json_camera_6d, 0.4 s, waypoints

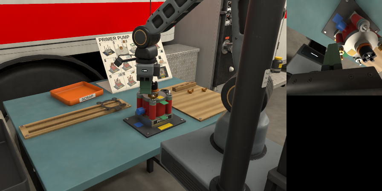R 8 -19 840, -1 92 40, 10 -39 91, 0. Base. Camera 466, 1 -92 -39
{"arm": {"position": [0.008, -0.019, 0.840], "rotation": [-0.995, -0.050, 0.089, 0.102, -0.394, 0.913], "gripper": 0.000}, "base": [0.000, 0.000, 0.000]}

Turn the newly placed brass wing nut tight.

{"arm": {"position": [0.034, -0.021, 0.850], "rotation": [-0.999, -0.025, 0.031, 0.038, -0.396, 0.918], "gripper": 0.016}, "base": [0.000, 0.000, 0.000]}
